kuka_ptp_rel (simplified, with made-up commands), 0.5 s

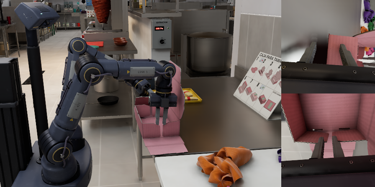R joints -28 31 -14 71 -11 89 -76, 491 -132 876, -8 -1 -100, 99 6 -8, 18. L joints 6 10 -7 107 51 42 -34, 516 198 858, 57 -61 -55, 4 -65 76, 54. Torso joints 278. Base. Camera 294 -1348 1366, 9 95 -28, 99 -10 -2

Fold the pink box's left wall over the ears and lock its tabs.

R: PTP_REL {A1 0.04, A2 0.13, A3 0.01, A4 -0.06, A5 0.02, A6 -0.07, A7 -0.01}
R: GRIP(19.4)
L: PTP_REL {A1 -7.94, A2 -0.97, A3 2.29, A4 -1.77, A5 -6.92, A6 -4.75, A7 13.40}
L: GRIP(43.4)
